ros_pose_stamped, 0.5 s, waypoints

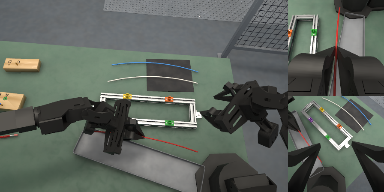R 251 -384 1038, 36 37 -85, 70 -72 -2, 66. L 201 -195 935, -13 -68 -72, -98 20 -1, 2. Camera 14 -155 1553, 46 -8 -88, -4 -100 7
right_pose: {position: {x: 0.2510, y: -0.3836, z: 1.0383}, orientation: {x: -0.893, y: -0.359, z: -0.247, w: 0.110}}
right_gripper: {position: 0.0660}
left_pose: {position: {x: 0.2012, y: -0.1953, z: 0.9349}, orientation: {x: 0.586, y: -0.717, z: 0.241, w: 0.289}}
left_gripper: {position: 0.0023}

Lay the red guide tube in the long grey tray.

right_pose: {position: {x: 0.2510, y: -0.3838, z: 1.0382}, orientation: {x: -0.894, y: -0.359, z: -0.247, w: 0.109}}
left_pose: {position: {x: 0.1517, y: -0.1795, z: 0.8898}, orientation: {x: 0.537, y: -0.754, z: 0.225, w: 0.303}}
left_gripper: {position: 0.0000}
